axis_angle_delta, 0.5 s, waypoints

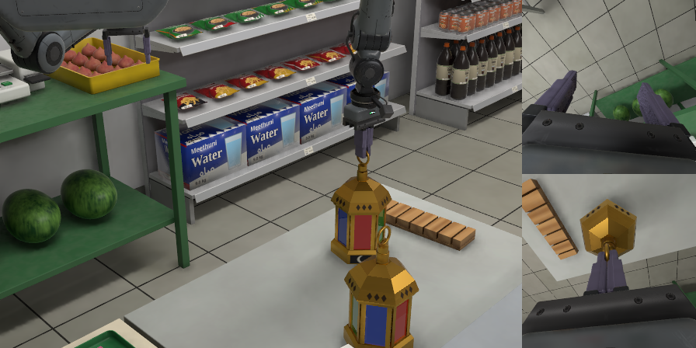R 160 -585 280, 0 0 -100, -54 84 0, 5. L 534 -2 427, 0 0 -100, 0 100 0, 94. Base. Camera -1435 -239 998, 90 -5 -43, -7 -100 -3

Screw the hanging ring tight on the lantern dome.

right position: -0.1 0.0 -0.5; rotation: 0.00 0.00 -1.00 59.7; gripper: 0.0
left position: 0.0 0.1 0.0
base: 0.0 0.0 0.0
